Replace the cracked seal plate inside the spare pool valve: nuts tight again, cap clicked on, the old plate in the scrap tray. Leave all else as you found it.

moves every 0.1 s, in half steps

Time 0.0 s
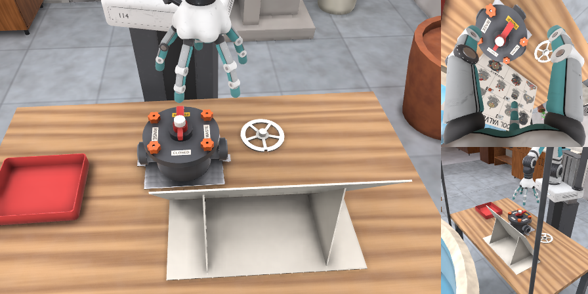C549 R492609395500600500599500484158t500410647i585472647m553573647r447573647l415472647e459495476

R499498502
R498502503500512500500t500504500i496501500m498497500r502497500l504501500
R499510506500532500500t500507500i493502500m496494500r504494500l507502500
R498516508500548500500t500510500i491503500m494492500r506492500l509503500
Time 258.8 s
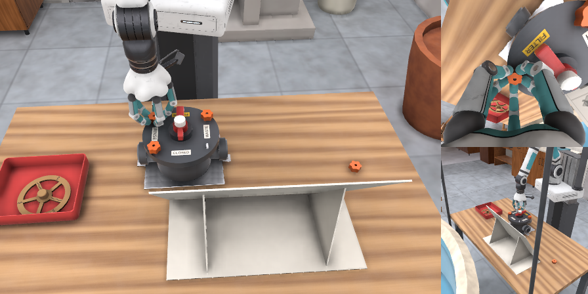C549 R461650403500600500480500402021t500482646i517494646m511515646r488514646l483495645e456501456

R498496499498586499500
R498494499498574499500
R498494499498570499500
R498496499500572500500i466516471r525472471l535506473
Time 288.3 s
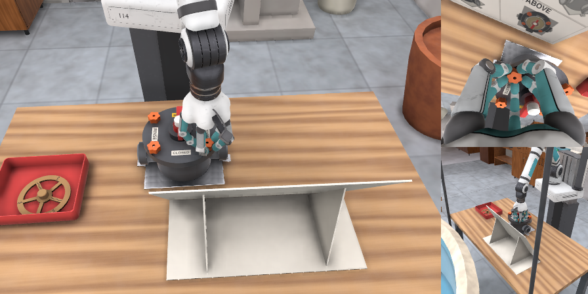C549 R494649382500600500410500543029t500478646i521493646m512519646r488518646l480493646e471509444

R499496502500398500500m504503500r496504500l493498500
R499498502500394500500i503499501m502502501r498502501l496499501
R499498502500392500500l499500501
R498498503500392500500i500500501
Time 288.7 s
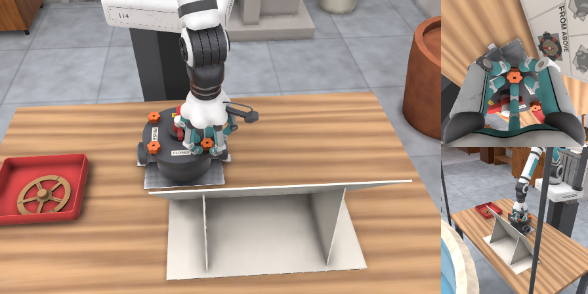C549 R494649382500600500405500468038t500474646i526492646m516522647r484522646l474492646e471509444

R498498503500392500500m500499500l501500500
R499498502500394500500
R497498501500394500500
R497498501500392500500
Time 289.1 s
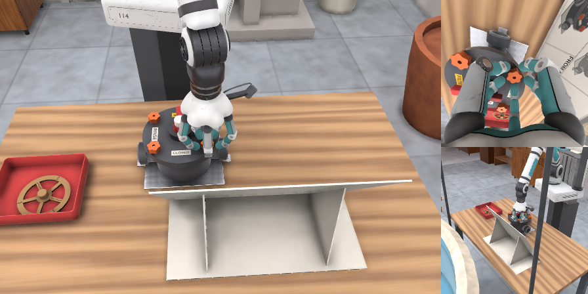C549 R494649382500600500447500415037t500474646i525492647m516522647r484521647l474492646e471509444

R498498503500392500500
R499498502500392500500
R499498502500392500500
R499498502500394500500
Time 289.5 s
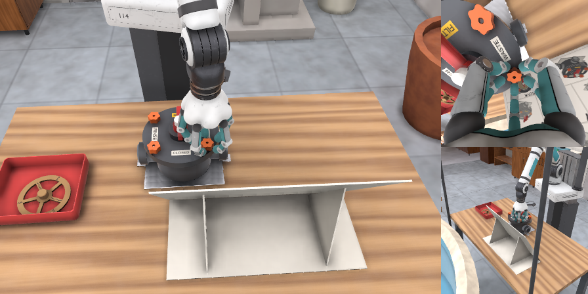C549 R494649381500600500533500406037t500474646i525492647m516521647r484521647l474492646e471509444

R498498503500394500500
R498498503500392500500
R499498502500392500500
R499498502500394500500
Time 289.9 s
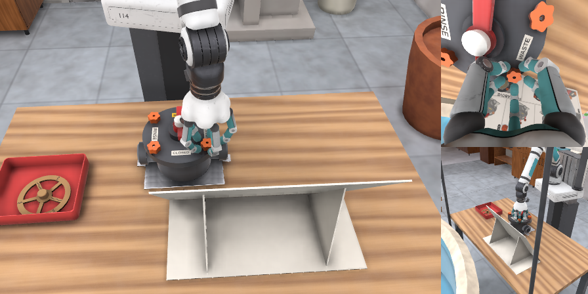C549 R494649382500600500590500457037t500474646i525492647m516521647r484521647l474492646e471509444

R499498502500394500500
R499498502500392500500
R499498502500392500500
R498498503500392500500
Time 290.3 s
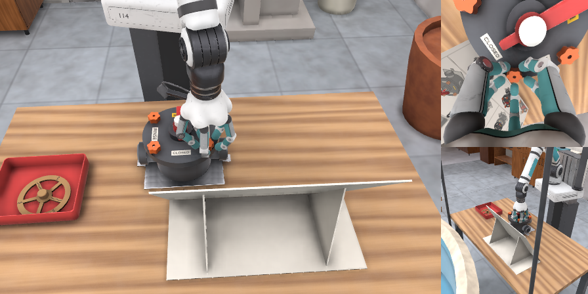C549 R494649381500600500594500533037t500474646i525492647m516521647r484521647l474492646e471509444

R498498503500392500500
R498500503498394499500
R499502502498394499500
R497502501500400500500t500502500i497501500m498498500r502498500l502501500
